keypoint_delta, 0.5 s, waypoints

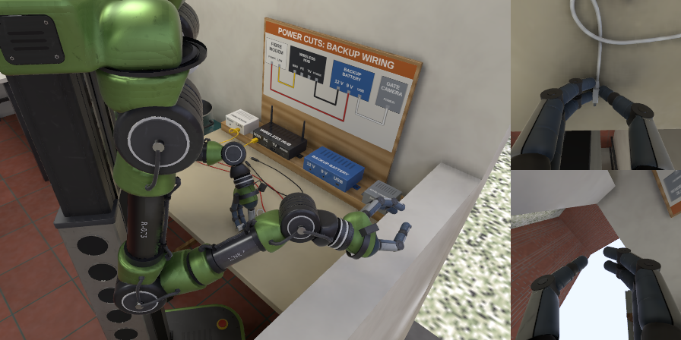R 312 541 549, 87 7 49, -38 -53 76, 22, tips 0 -20 146, 12 19 147, -12 19 147. L -24 847 825, -7 99 -8, 62 -2 -78, 4, tips 0 11 145, 12 -9 146, -12 -10 147. Base. Camera 865, 1 61 80, 100 -2 0

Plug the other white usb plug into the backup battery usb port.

R500500500499498503503503497t500500500i500499500m500499500 L500485500497499502503499495t500486493i500511496m500511495 B500500500
